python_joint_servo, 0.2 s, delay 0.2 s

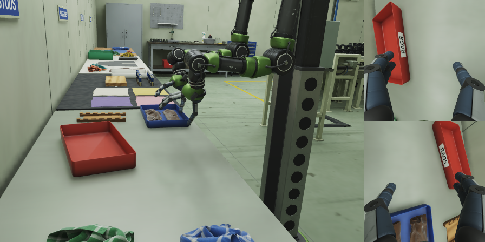R joints -11 -1 93 26 -97 -7, 500 -29 977, 47 54 -70, 83 0 56, 120, tips 0 -69 146, 12 68 146, -12 68 147. L joints 5 -1 97 13 -106 -13, 509 183 978, 51 -31 -81, -85 0 -53, 120, tips 0 69 145, 12 -68 147, -12 -68 147. Torso joints 830. Base. Camera 750 1398 1316, -21 -94 -29, -98 20 4
right.servo_j([-0.195, -0.010, 1.622, 0.454, -1.694, -0.114])
right.gripper.move(0.120)
right.move_thumb(0.000, -0.069, 0.146)
right.move_index(0.012, 0.068, 0.146)
right.move_middle(-0.012, 0.068, 0.147)
left.servo_j([0.084, -0.020, 1.698, 0.232, -1.851, -0.223])
left.gripper.move(0.120)
left.move_thumb(0.000, 0.069, 0.145)
left.move_index(0.012, -0.068, 0.147)
left.move_middle(-0.012, -0.068, 0.147)
torso.move(0.830)
base.move(0.000, 0.000, 0.000)

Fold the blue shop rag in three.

right.move_thumb(0.000, -0.068, 0.145)
base.move(0.007, 0.111, 0.000)
